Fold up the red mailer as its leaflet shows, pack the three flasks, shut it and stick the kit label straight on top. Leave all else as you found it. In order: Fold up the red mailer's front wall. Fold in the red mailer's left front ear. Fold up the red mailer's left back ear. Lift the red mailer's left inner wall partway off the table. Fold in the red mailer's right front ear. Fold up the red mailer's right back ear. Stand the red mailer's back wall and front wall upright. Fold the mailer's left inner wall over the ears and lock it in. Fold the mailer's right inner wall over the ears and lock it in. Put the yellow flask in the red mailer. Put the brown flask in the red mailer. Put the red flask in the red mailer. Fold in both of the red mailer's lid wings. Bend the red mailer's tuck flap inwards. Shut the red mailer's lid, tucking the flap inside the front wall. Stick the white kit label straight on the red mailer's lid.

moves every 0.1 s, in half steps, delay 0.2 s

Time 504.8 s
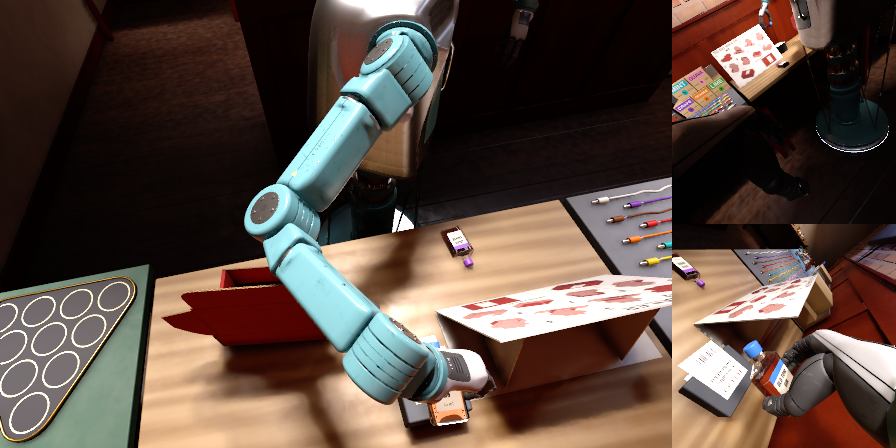C555 R531648280498599489599503514050t514514624i521578625m504579625e471619334 L626676535474597502507500600072t515497625i521410626m504410626e576614568

R480508606510498501500
R488520603511500498500
R500532600511500498500
R509540600508500498500
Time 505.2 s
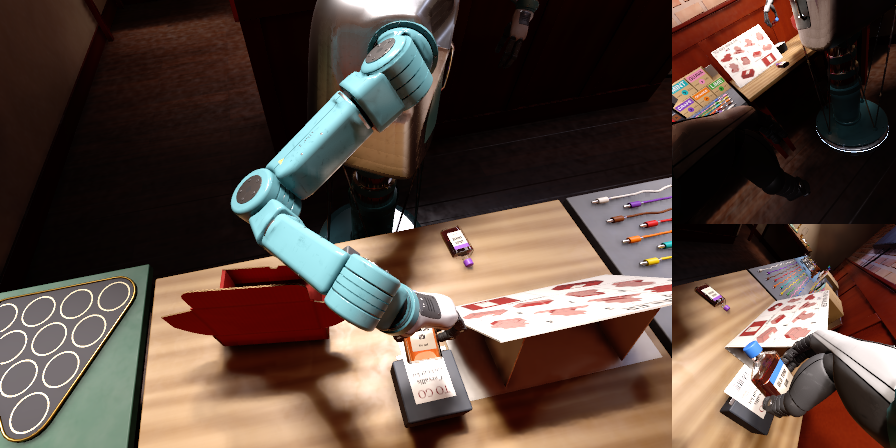C555 R526649301497600495599504515050t514514624i521578625m504579625e463624348 L626676535474597502507500600072t515497625i521410626m504410626e576614568

R516546596505500497500
R532552584500502493500
R549558569495502489500
R561560559492504486500
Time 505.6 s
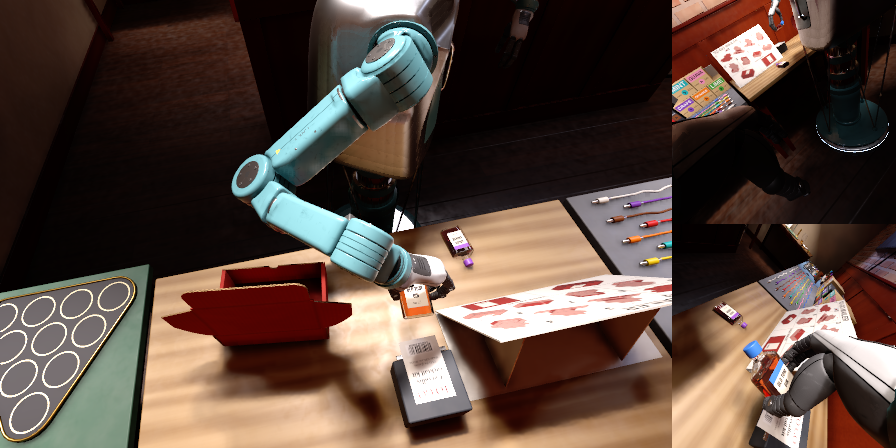C555 R532661323501600497599500514050t514514624i521578625m504579625e460631364 L626676535474597502507500600072t515497625i521410626m504410626e576614568

R563556550489504486500
R542534531492502491500
hold
R501500502t502522496i500485498m500492498
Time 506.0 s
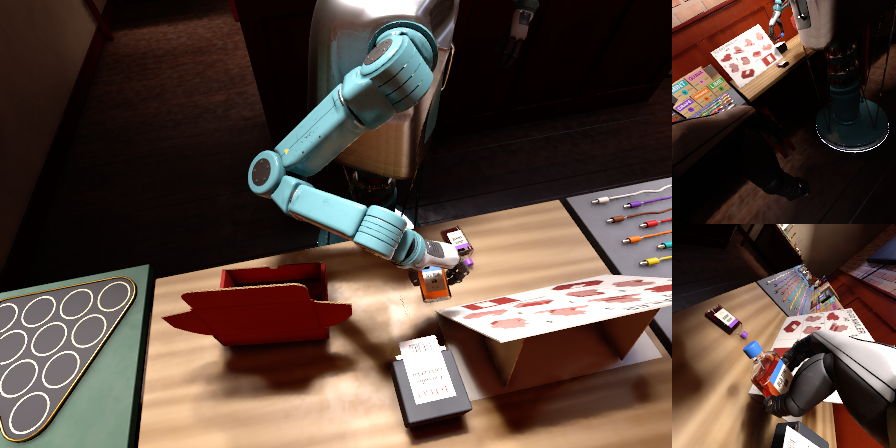C555 R542670331508599490599493512050t514514624i521578625m504579625e463640375 L626676535474597502507500600072t515497625i521410626m504410626e576614568

hold
B500500499
B500500494
B500500485
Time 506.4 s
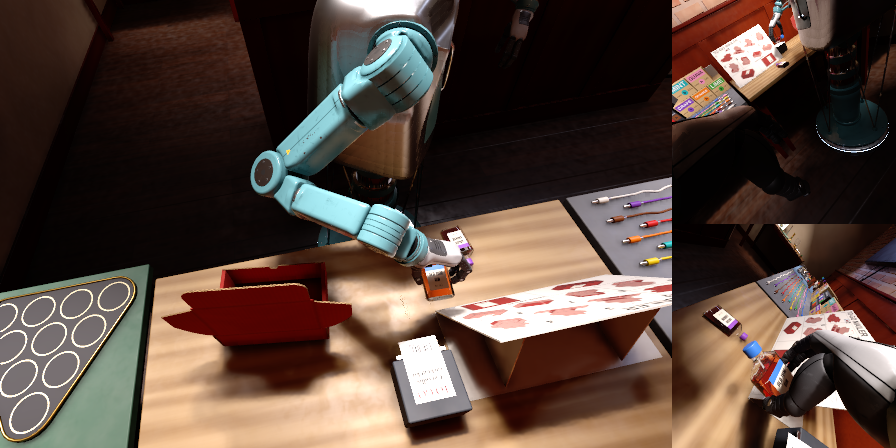C555 R542670331508599491599493512050t515514624i521578625m504579625e463640375 L626676535474597502507500600072t515497625i521410626m504410626e577614568

B499501473
B499501462
B499501453
B499501445
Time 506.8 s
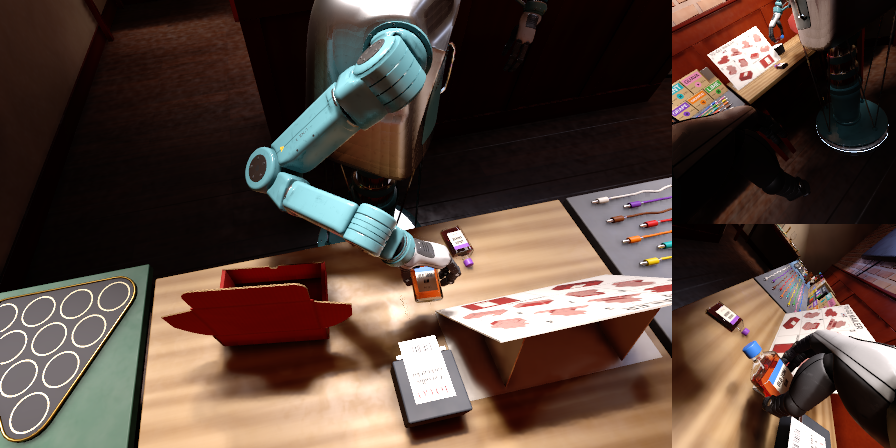C555 R533670330507599490600493504050t515514624i521578625m504579625e458640380 L633676527474597504515500599072t515497625i521410626m504410626e586614563

B499501438
B498501432
B498502427
B498502424
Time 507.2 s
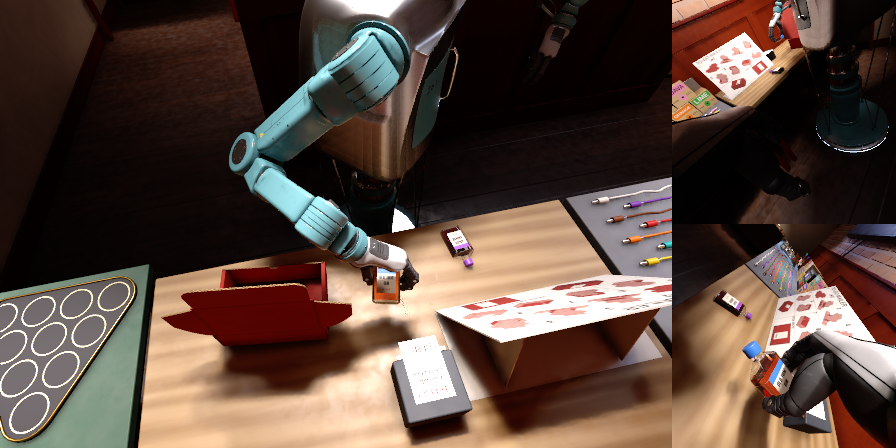C555 R507670330505599489598493483050t515514624i521578625m504579625e446640393 L647676501476597509536500593072t515497625i521410626m504410626e606614549

B499502423
B499502423
B498501425
B498501430
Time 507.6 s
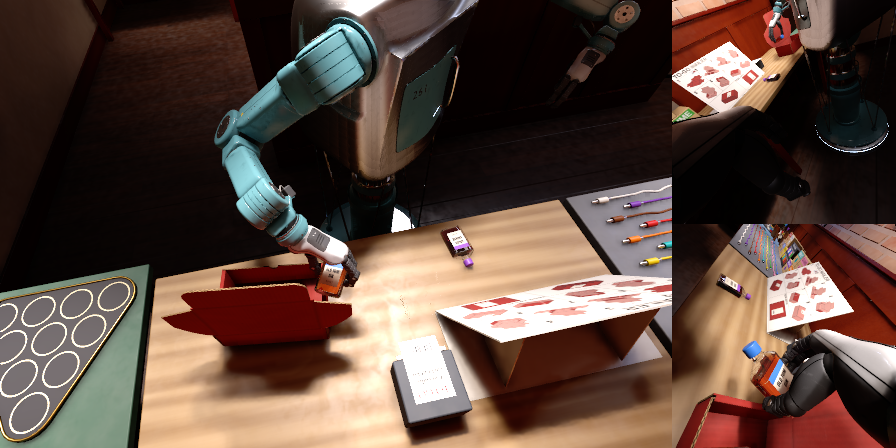C555 R483670336503599488593493463050t515514624i521578625m504579625e435640413 L655676474478597514554500584072t515497625i521410626m504410626e627614527

Rt503522496 B499501435
B499502441
B499501449
B499501459
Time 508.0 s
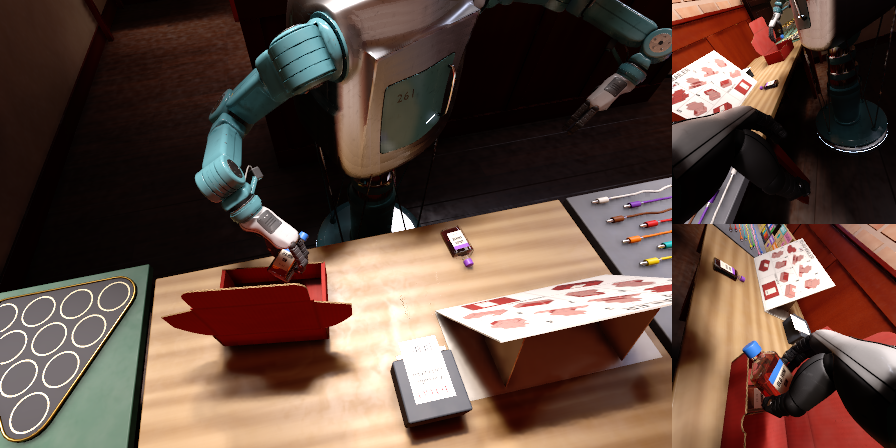C555 R461670346500599488583493445050t516514624i521578625m504579625e430640431 L657676446482597518570500571072t515497625i521410626m504410626e640614504

B499501469
B499500479
B500500490
B500496494
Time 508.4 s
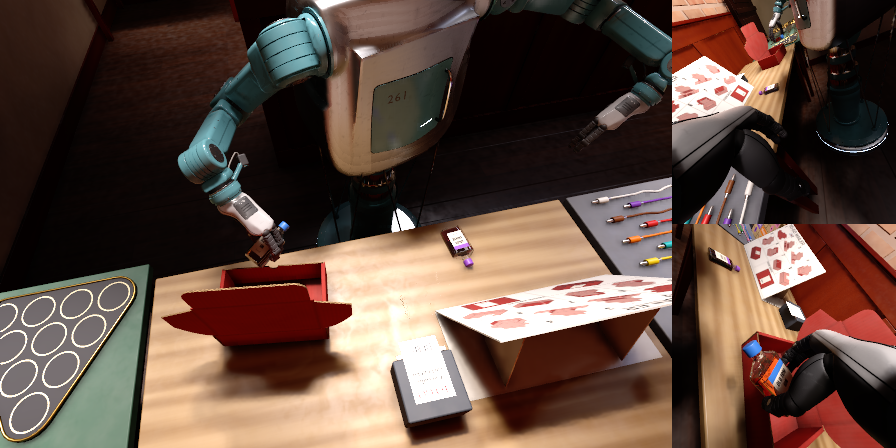C555 R450670354499599488577493436050t516514624i521578625m504579625e428640441 L656676432484597520577500563072t515497625i521410626m504410626e645614491

B499487489
B497475478
B495463468
B494453460
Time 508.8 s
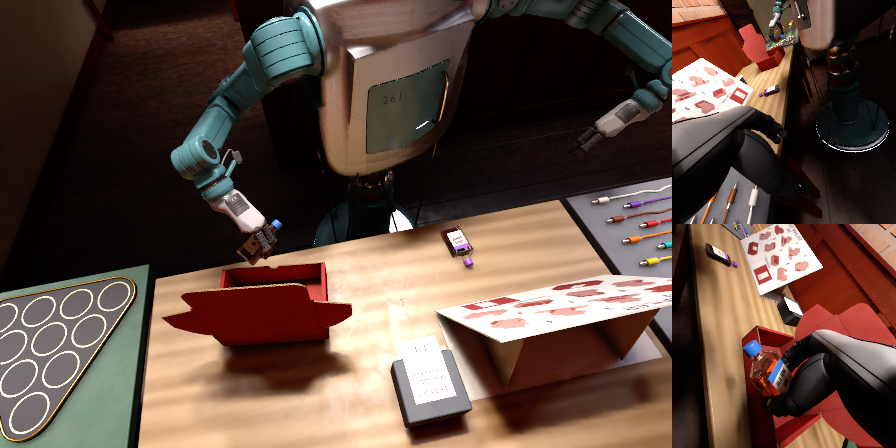C555 R439670354498599488574493433050t516514624i521578625m504579625e423640442 L648676423484597521580500560072t515497625i521410626m504410626e642614484

B493446453
B492441448
B491438445
B491437445
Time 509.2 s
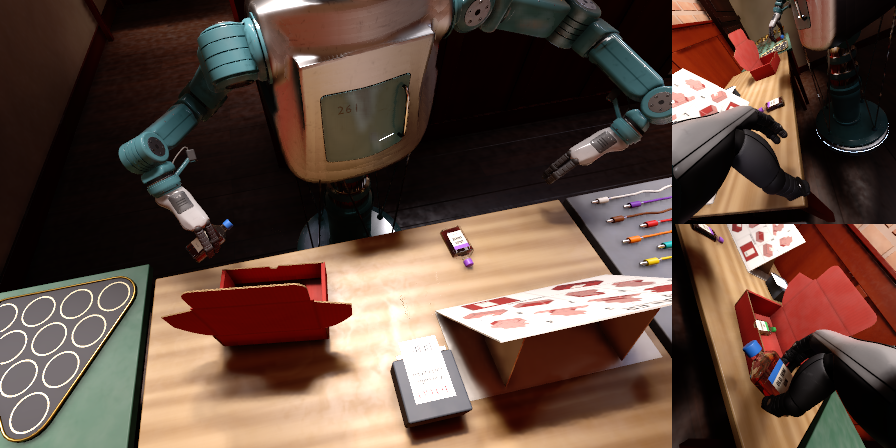C555 R407670358496599488564493424050t516514624i521578625m504579625e400640448 L623676400487597523587500549072t515497625i521410626m504410626e623614459

Rt500522496 B491439447
B492444451
B493451456
B494459463
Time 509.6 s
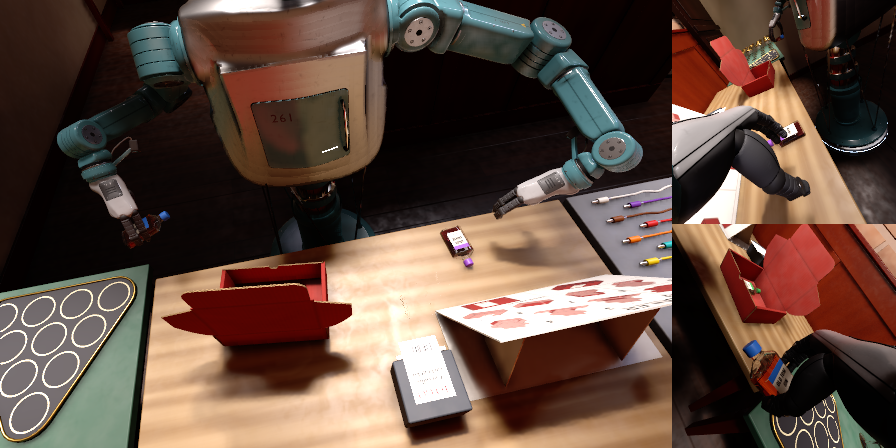C555 R367670369495599489551493414050t515514624i521578625m504579625e376640459 L587676375491597525594500534072t515497625i521410626m504410626e597614433

B496469472
B498480482
B499491493
hold
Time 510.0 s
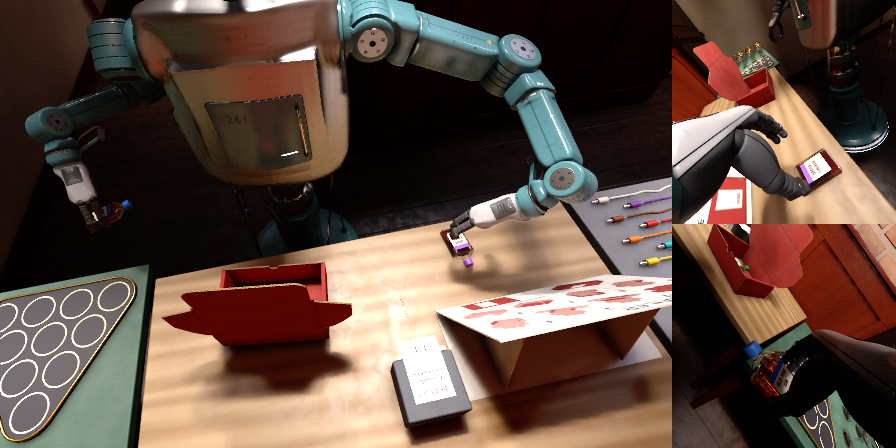C555 R346670378494599489543493410050t515514624i521578625m504579625e363640467 L566676364494597525597499525072t515497625i521410626m504410626e582614421

hold
hold
hold
hold
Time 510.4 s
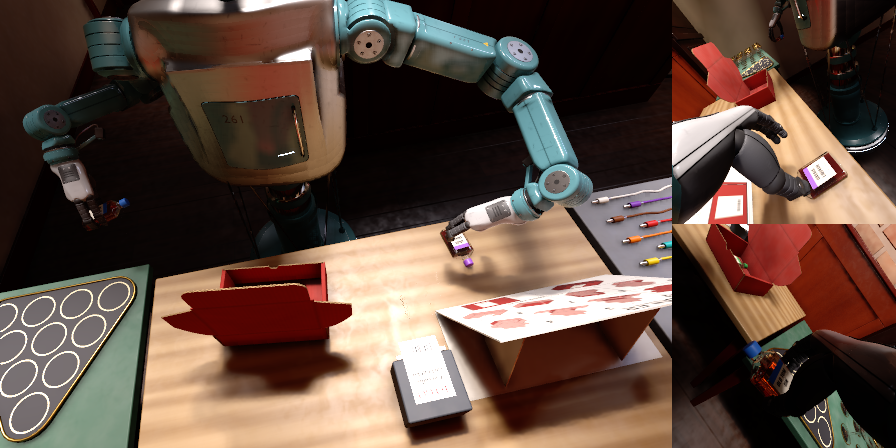C555 R347670378494599489543493410050t515514624i521578625m504579625e363640467 L566676364494597525597500525072t515497625i521410626m504410626e582614421

hold
R522494459498494501500 L501512513500498500500t500499500i500501500m500501500
R544490417498486501500 L502522527500496500500t500496500i500502500
R552488401499484503500 L503528531500496500500t500499500i500501500
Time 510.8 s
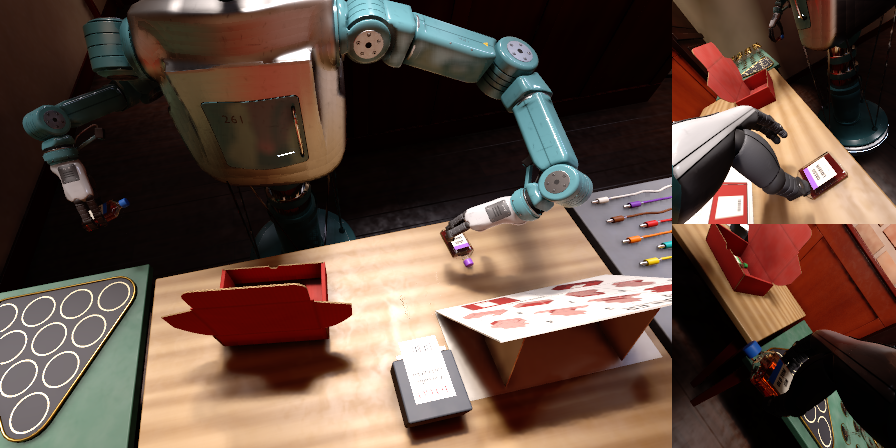C555 R348670375494599489545493411050t515514624i521578625m504579625e361641465 L566677365493597525597500526072t515496624i521410626m504410626e582614422

R556488407499482503500 L502530529500496500500
R573492420497476502500e459526413 L500534519
R590500436495470503500e476524421 L500536507t500501500
R598504445496468505500e483522422 L500526500
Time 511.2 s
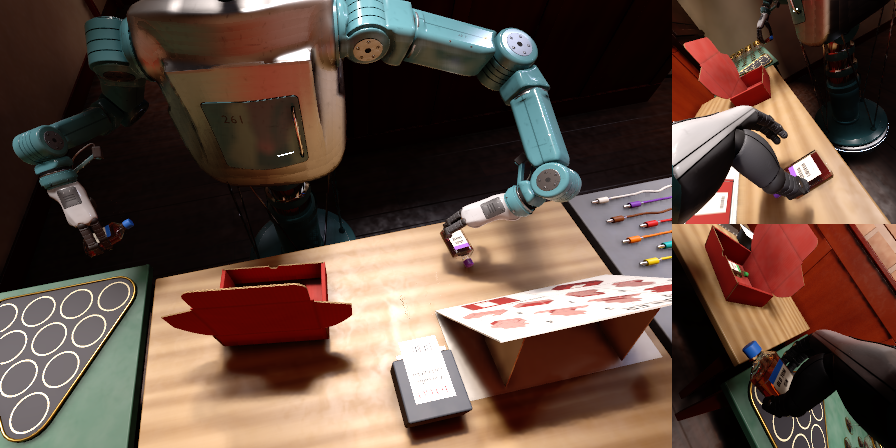C555 R361668355493599487557493418050t515514624i521578625m504579625e348647446 L566683370493597525596500528069t515495625i521411626m504410626e582613426

R599504452496466505500e486520419
R605504465495464503500e494518424
R609506479495462503500e504518430
R612504484495460503500e516522430
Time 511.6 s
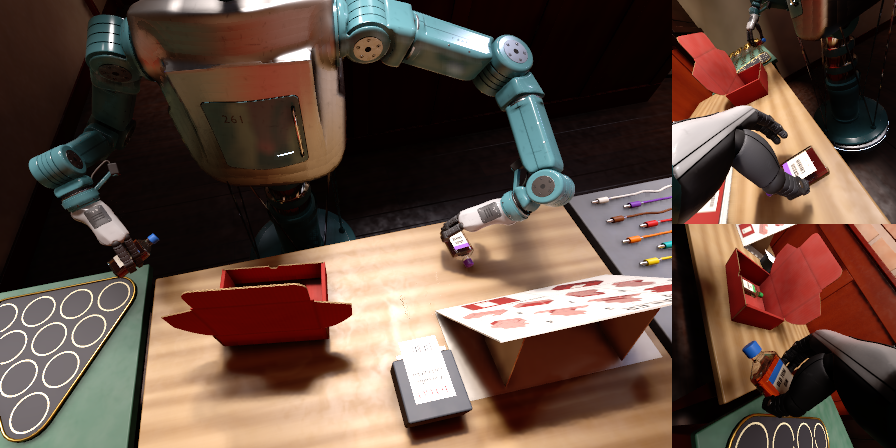C555 R382669345493598483576494435050t515514624i521578625m504579625e345651429 L566686370493597525596500528070t515495625i521411626m504410626e581616426

R613504485495460503500e526524423
R613506485495460503500e537524422
R612506484497462502500e546522418
R609504471497462502500e557518412
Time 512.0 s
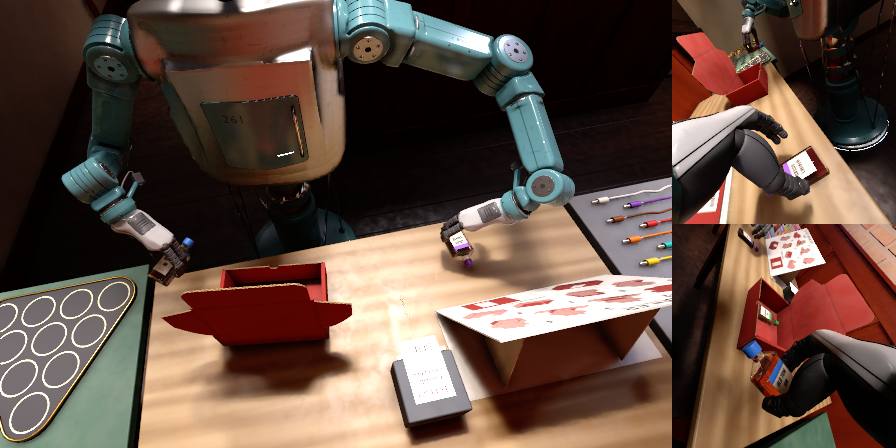C555 R406671341495597478591495460050t515514624i521578625m504579625e350656412 L566686370493597525596500528070t515495625i521411626m504410626e581616426

R603504458496464505500e563512408
R599504452496466505500e568504407
R597506448497466502500e569496414
R597514448497466502500
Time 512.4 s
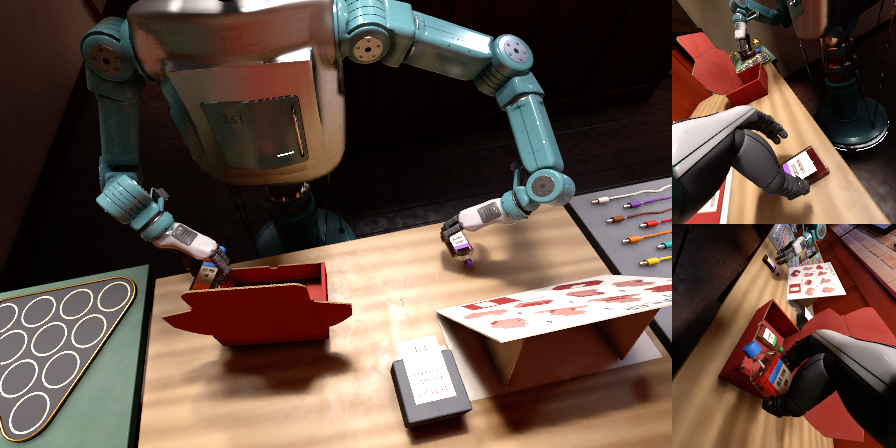C555 R429672333498597474599498485050t515514624i521578625m504579625e364658393 L566686370493597525596500528070t515495625i521411626m504410626e581616426

R589522453497470502500
R555518471498482501500
R519506489
R502500499499500498500
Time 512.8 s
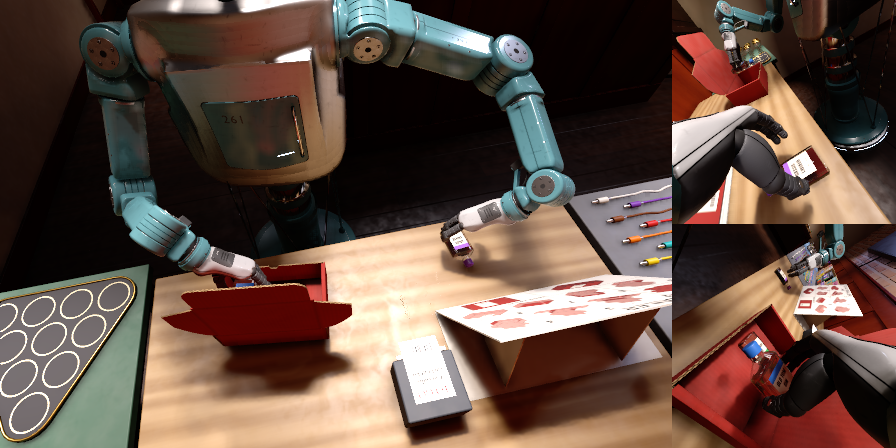C555 R446676324501596473600501506050t515514624i521578625m504579625e376656379 L567686370493597525596500528070t515495625i521411626m504410626e581616426

L500500500
R500506500 L502506499t500498500i500502500m500503500
R498540501 L500530500t500496500i500504500m500505500
R498578501 L498554501500502500500t500496500i500504500m500505500
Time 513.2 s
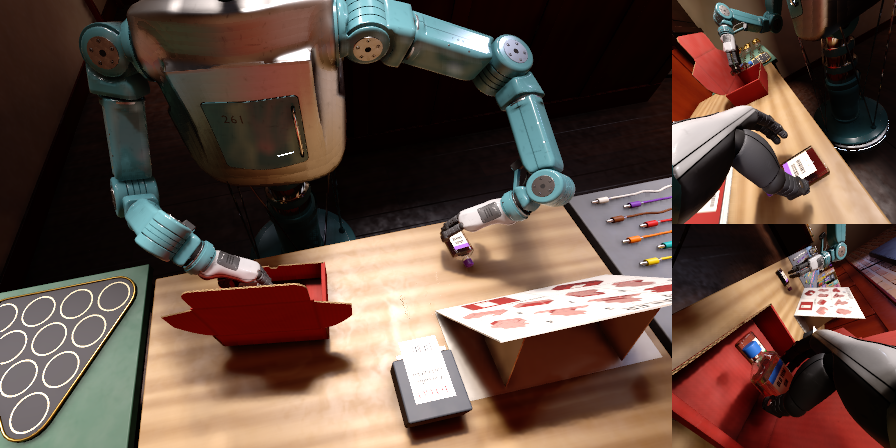C555 R446676324501596472600500506050t515514624i521578625m504579625e376656379 L567687370493597525596500528069t515495625i521411626m504411626e581616426

R500598500 L498558501t500496500i500505500m500505500
R500594500 L500546500t500496500i500505500m500505500
R498566501 L500532500t500496500i500505500m500505500
R498536501 L500520500t500496500i500505500m500505500
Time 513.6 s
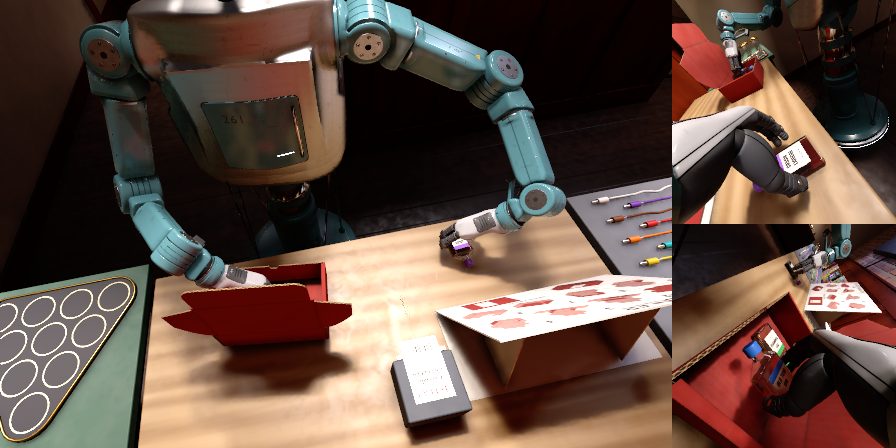C555 R446696324501596473600500506050t515514624i521578625m504579625e376659385 L566698370493597525596500528057t515490625i521418626m504418626e577624424

R501514502t502522496 Lt500496500i500505500m500505500
R501504502 Lt500500499i500501500m500501500
Lt500492499i500504499m500502499
Lt501483498i500509499m500505499
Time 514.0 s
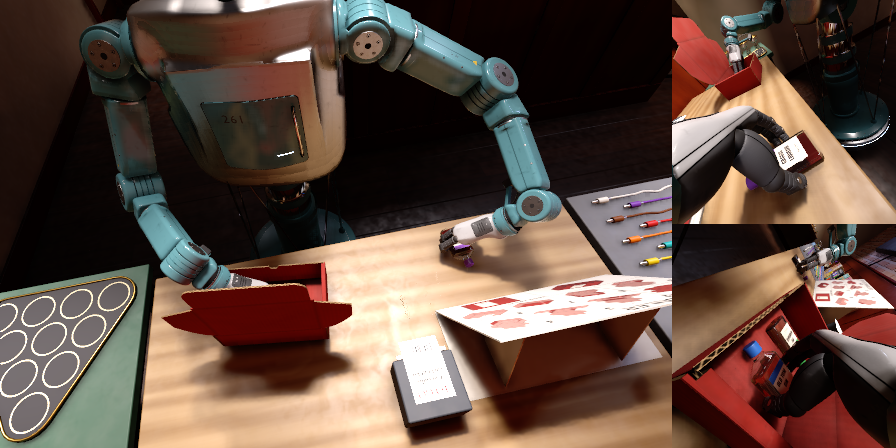C555 R446699324502596472600500506050t515513624i521578625m504579625e376659386 L566700370493597525596500528053t515489624i521421626m504421626e576626423

Lt501478497i499513498m500507498
hold
Lt501478497i499515498m500509499
hold
hold
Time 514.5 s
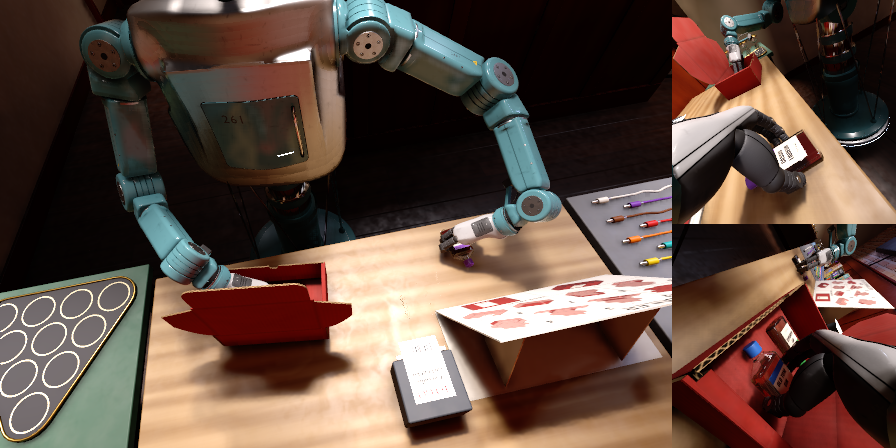C555 R446699324501596472600500506050t515513624i521578625m504579625e376659386 L566700370493597525596500528050t515487624i521422625m504422626e576626423

L500500500
L500490500
L500476500
L502448499
L502424499
L500414500e526430512
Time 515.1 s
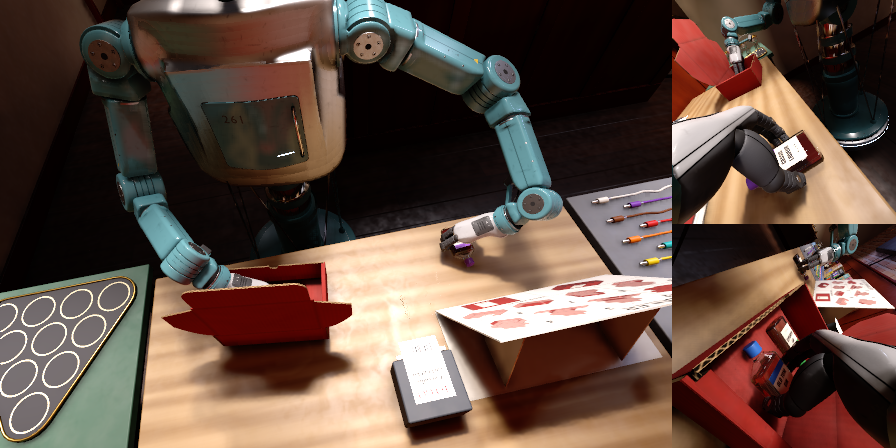C555 R446699324501596472600500506050t515513624i521578625m504578625e376659386 L567694370493597525596500528050t515487624i521422625m504422626e578622424

L498420501e523430507
L500450500
L500482500
hold
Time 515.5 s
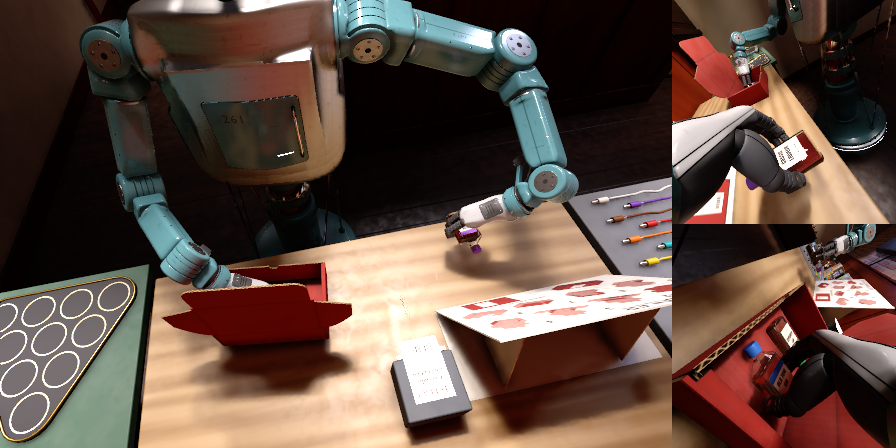C555 R446699324501596472600500506050t515514624i521578625m504579625e376659386 L567679370493597525596499528050t515487624i521422625m504422626e583609427

hold
Rt502517498i499489499m500494499 L466480486
Rt501506500i500496500m500498500 L430466473
R499502498t500499500i500501500m500501500 L407470463500496500500
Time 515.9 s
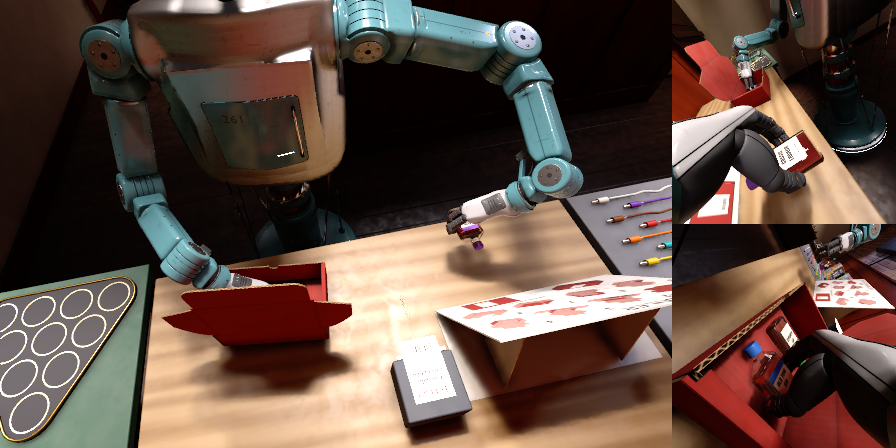C555 R446699324501596472600500506050t515513624i521578625m504579625e376659386 L566679370493597525596500528050t515487624i521422625m504422626e583609426

R499494498t500499500i500501500m500501500 L399486461501492502500
R500454500t500498500i500502500m500502500e503498493 L396494460499492503500
R499410498499498498500t500498500i500502500m500502500 L396496460498492501500
R495394499500494496500t500496500i500506500m500505500 L396498460498486501500
